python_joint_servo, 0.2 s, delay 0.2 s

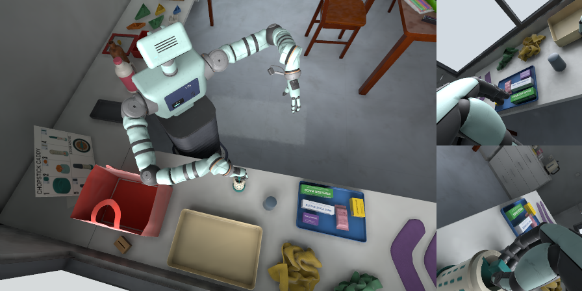R joints 71 36 -58 93 76 -72 36, 552 -4 177, 10 -4 -99, 63 78 3, 13, tips 13 25 105, 18 51 106, 3 51 106. L joints 52 93 -16 112 121 -92 48, 465 343 393, 0 0 -100, -96 29 0, 81, tips 13 10 103, 18 -89 104, 3 -90 105. Torso joints 249. Base. Camera 766 -199 1183, -38 19 -91, 59 80 -7
right.servo_j([1.239, 0.624, -1.007, 1.618, 1.332, -1.255, 0.634])
right.gripper.move(0.013)
right.move_thumb(0.013, 0.025, 0.105)
right.move_index(0.018, 0.051, 0.106)
right.move_middle(0.003, 0.051, 0.106)
left.servo_j([0.904, 1.625, -0.282, 1.949, 2.111, -1.599, 0.831])
left.gripper.move(0.081)
left.move_thumb(0.013, 0.010, 0.103)
left.move_index(0.018, -0.089, 0.104)
left.move_middle(0.003, -0.090, 0.105)
torso.move(0.249)
base.move(0.000, 0.000, 0.000)

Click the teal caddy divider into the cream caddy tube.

right.servo_j([1.253, 0.663, -0.980, 1.624, 1.469, -1.281, 0.618])
right.gripper.move(0.019)
right.move_thumb(0.013, 0.024, 0.105)
right.move_index(0.018, 0.055, 0.106)
right.move_middle(0.003, 0.054, 0.106)
left.servo_j([0.905, 1.625, -0.282, 1.949, 2.111, -1.599, 0.832])
